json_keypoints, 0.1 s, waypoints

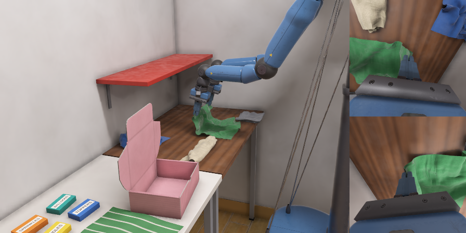R 627 -143 113, 24 0 -97, -97 0 -24, 2. L 612 100 128, 24 0 -97, 97 0 24, 2. Base. Camera -3 1627 642, 41 -86 -31, -91 -42 -5
{"right": {"points": [598.5, -143.0, 229.6, 637.9, -143.4, 115.7, 616.1, -143.4, 110.4]}, "left": {"points": [582.8, 99.6, 244.0, 622.8, 99.7, 130.3, 601.0, 99.7, 124.9]}, "base": [0.0, 0.0, 0.000]}

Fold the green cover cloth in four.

{"right": {"points": [595.3, -144.5, 229.3, 628.7, -144.9, 113.5, 606.6, -145.0, 109.3]}, "left": {"points": [580.4, 98.1, 243.5, 612.6, 98.1, 127.5, 592.9, 98.1, 123.8]}, "base": [0.4, -0.1, 0.000]}
